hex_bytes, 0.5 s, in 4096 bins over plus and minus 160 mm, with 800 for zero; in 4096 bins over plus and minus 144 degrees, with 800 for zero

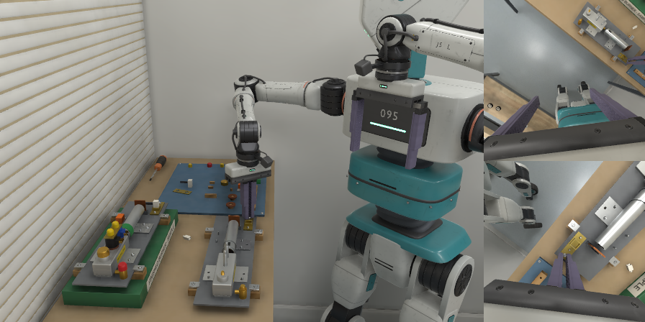R 16 634 1159, 0 100 0, -88 0 -47, 8. L 304 340 892, 0 100 0, -65 0 76, 128. Base. Camera 664, 0 37 93, 100 0 0

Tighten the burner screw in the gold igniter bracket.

82A7B37FA8017FEB5CFFF800800800800800800000800800800
